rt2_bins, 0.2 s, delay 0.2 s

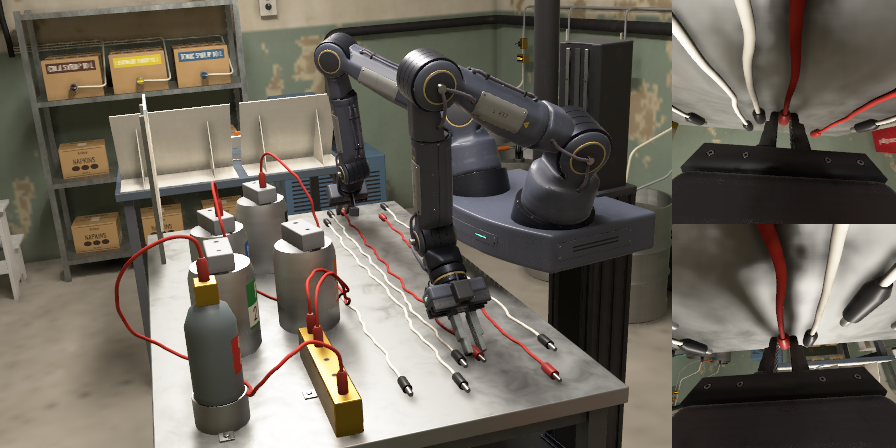R 218 -610 817, -10 -70 -71, 99 -14 0, 15. L 349 298 817, 6 71 -71, -100 9 0, 16. Base. Camera 989 1309 1447, -34 -89 -31, -92 38 -7

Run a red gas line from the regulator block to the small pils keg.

0 129 133 143 131 126 126 254 127 123 139 125 125 129 254 128 128 128
